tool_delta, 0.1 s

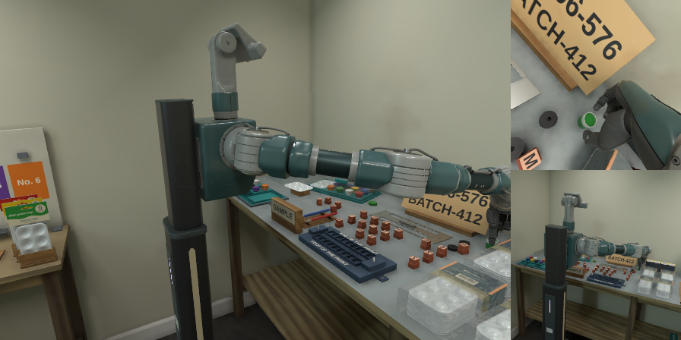R 680 450 843, 0 100 0, 69 0 72, 24, tips 15 20 125, 15 74 125, 7 44 74, -10 40 66, -21 39 59. Base. Camera 488, -1 25 97, 100 4 0

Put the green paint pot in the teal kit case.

R500500511500500500501t500501500i500499500m500500499l500500500 B500500500
